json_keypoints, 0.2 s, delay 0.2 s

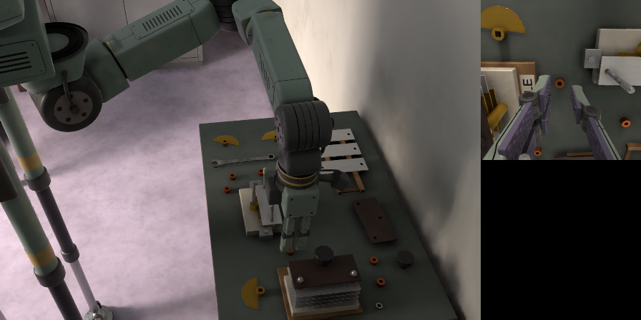R 537 -330 832, 0 0 -100, 24 97 0, 25. Base. Camera 259 -808 1528, 26 68 -69, 93 -36 -1
{"arm": {"points": [537.1, -329.8, 952.5, 531.3, -351.8, 832.5, 542.0, -308.6, 832.4]}, "base": [0.0, 0.0, 0.000]}

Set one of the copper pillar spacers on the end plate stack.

{"arm": {"points": [537.8, -331.7, 922.2, 533.7, -345.9, 802.2, 540.6, -318.2, 802.1]}, "base": [-0.2, 0.0, 0.000]}
